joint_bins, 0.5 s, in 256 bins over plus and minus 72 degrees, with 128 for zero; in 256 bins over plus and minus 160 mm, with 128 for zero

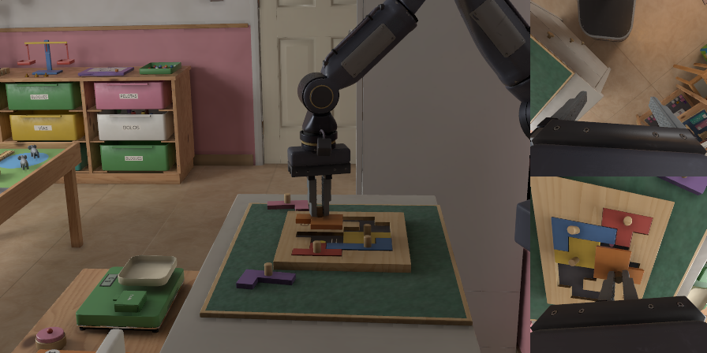R joints 12 30 -24 93 -7 48 88, 433 -445 77, 0 0 -100, 90 -44 0, 12. L joints -22 17 0 95 -19 77 27, 423 138 270, 0 0 -100, 0 100 0, 110. Torso joints 497. Base. Camera 1274 641 557, -53 -80 -29, -83 56 -3

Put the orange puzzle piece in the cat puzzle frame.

130 132 128 129 129 123 128 1 128 128 128 128 128 128 128 255 128 128 128 128
